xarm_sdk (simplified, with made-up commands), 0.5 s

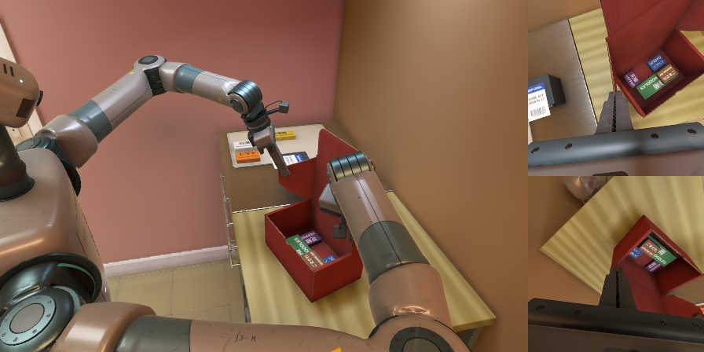R 665 -160 1158, 36 19 -91, -47 88 0, 2. L 667 157 1158, 37 -19 -91, -47 -88 0, 2. Base. Camera 195 -593 1745, 39 73 -56, 88 -48 -2
right.set_servo_cartesian([665.0, -160.4, 1158.4, -179.8, 24.4, -151.6])
right.set_gripper_position(14)
left.set_servo_cartesian([666.7, 156.9, 1158.4, -179.7, -24.5, -28.2])
left.set_gripper_position(14)
base.move(0.0, 0.0, 0.0)

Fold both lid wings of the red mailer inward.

right.set_servo_cartesian([652.6, -122.8, 1157.4, -179.9, 24.8, -175.7])
right.set_gripper_position(3)
left.set_servo_cartesian([654.7, 119.3, 1157.4, -180.0, -24.9, -4.1])
left.set_gripper_position(0)
base.move(0.0, 0.2, 0.0)
